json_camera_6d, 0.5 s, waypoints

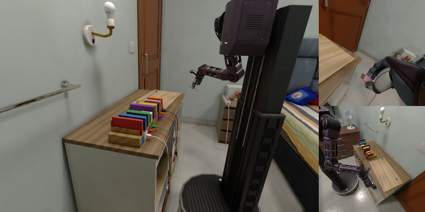R 288 -162 1415, -31 86 40, 23 -34 91, 11, tips 12 27 104, 20 49 105, 5 51 105, -9 36 47, -18 35 43. Base. Camera 1214, 3 -94 -34
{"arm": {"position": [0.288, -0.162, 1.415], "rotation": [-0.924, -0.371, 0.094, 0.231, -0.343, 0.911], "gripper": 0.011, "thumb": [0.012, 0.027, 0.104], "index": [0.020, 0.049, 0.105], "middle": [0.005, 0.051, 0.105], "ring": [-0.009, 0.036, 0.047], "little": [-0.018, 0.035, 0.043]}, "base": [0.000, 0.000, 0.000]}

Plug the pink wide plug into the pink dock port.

{"arm": {"position": [0.287, -0.151, 1.415], "rotation": [-0.905, -0.403, 0.136, 0.281, -0.325, 0.903], "gripper": 0.000, "thumb": [0.015, 0.048, 0.096], "index": [0.018, 0.035, 0.100], "middle": [0.005, 0.043, 0.102], "ring": [-0.009, 0.035, 0.047], "little": [-0.018, 0.035, 0.043]}, "base": [0.000, 0.000, 0.000]}
